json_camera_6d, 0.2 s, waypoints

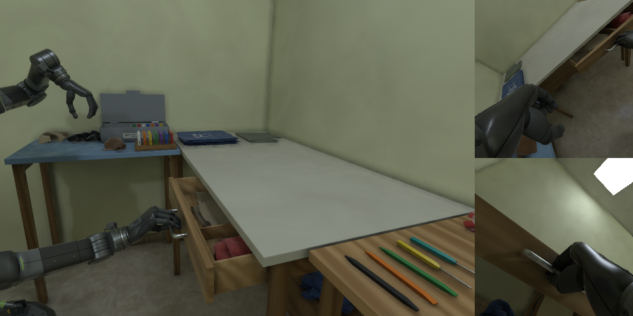R -188 202 830, 86 26 43, 35 -93 -12, 0, tips 14 43 123, 22 49 125, 4 48 124, -13 47 122, -27 55 109. L -607 -168 1052, -3 96 26, -96 4 -28, 31, tips 15 -24 124, 21 -70 125, 4 -70 126, -12 -70 122, -28 -72 109. Base. Camera 1139, 4 -96 -26
{"right": {"position": [-0.188, 0.202, 0.830], "rotation": [-0.367, -0.257, 0.894, 0.347, -0.929, -0.125], "gripper": 0.000, "thumb": [0.014, 0.043, 0.123], "index": [0.022, 0.049, 0.125], "middle": [0.004, 0.048, 0.124], "ring": [-0.013, 0.047, 0.122], "little": [-0.027, 0.055, 0.109]}, "left": {"position": [-0.607, -0.168, 1.052], "rotation": [0.282, 0.263, -0.923, -0.959, 0.043, -0.281], "gripper": 0.031, "thumb": [0.015, -0.024, 0.124], "index": [0.021, -0.070, 0.125], "middle": [0.004, -0.070, 0.126], "ring": [-0.012, -0.070, 0.122], "little": [-0.028, -0.072, 0.109]}, "base": [0.000, 0.000, 0.000]}

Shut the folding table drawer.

{"right": {"position": [-0.168, 0.200, 0.840], "rotation": [-0.367, -0.259, 0.893, 0.357, -0.926, -0.122], "gripper": 0.000, "thumb": [0.017, 0.061, 0.115], "index": [0.020, 0.039, 0.120], "middle": [0.004, 0.045, 0.122], "ring": [-0.013, 0.047, 0.122], "little": [-0.028, 0.054, 0.109]}, "left": {"position": [-0.608, -0.169, 1.051], "rotation": [0.282, 0.264, -0.923, -0.959, 0.043, -0.281], "gripper": 0.032, "thumb": [0.015, -0.023, 0.124], "index": [0.021, -0.071, 0.125], "middle": [0.004, -0.070, 0.126], "ring": [-0.012, -0.070, 0.122], "little": [-0.028, -0.072, 0.109]}, "base": [0.000, 0.000, 0.000]}
